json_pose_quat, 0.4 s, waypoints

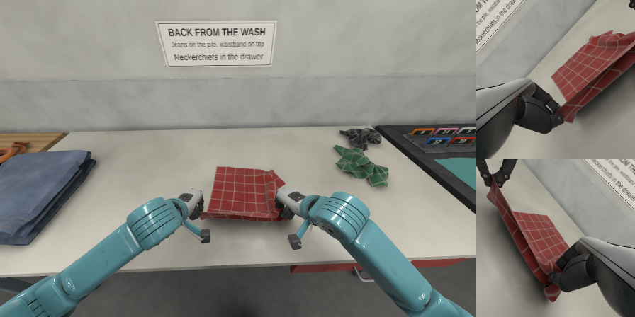R 419 -135 890, 8 3 -100, 94 34 9, 0, tips 14 48 122, 17 59 126, 3 56 125. L 419 121 890, 8 -1 -100, -99 8 -9, 0, tips 15 -46 122, 21 -55 126, 3 -47 124. Base. Head 0 42. Camera 159 -3 1357, 74 0 -67, 0 -100 0
{"right": {"position": [0.419, -0.135, 0.890], "rotation": [0.023, 0.573, 0.818, 0.036], "gripper": 0.000, "thumb": [0.014, 0.048, 0.122], "index": [0.017, 0.059, 0.126], "middle": [0.003, 0.056, 0.125]}, "left": {"position": [0.419, 0.121, 0.890], "rotation": [0.029, -0.677, 0.735, -0.031], "gripper": 0.000, "thumb": [0.015, -0.046, 0.122], "index": [0.021, -0.055, 0.126], "middle": [0.003, -0.047, 0.124]}, "base": [0.000, 0.000, 0.000], "head": [0.000, 0.736]}

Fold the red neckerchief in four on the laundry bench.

{"right": {"position": [0.418, -0.134, 0.892], "rotation": [0.025, 0.574, 0.818, 0.034], "thumb": [0.019, 0.069, 0.110], "index": [0.020, 0.037, 0.116], "middle": [0.004, 0.047, 0.121]}, "left": {"position": [0.417, 0.123, 0.890], "rotation": [0.028, -0.677, 0.735, -0.032], "thumb": [0.019, -0.069, 0.110], "index": [0.019, -0.033, 0.116], "middle": [0.005, -0.041, 0.120]}, "base": [-0.053, 0.067, 0.000], "head": [0.000, 0.738]}
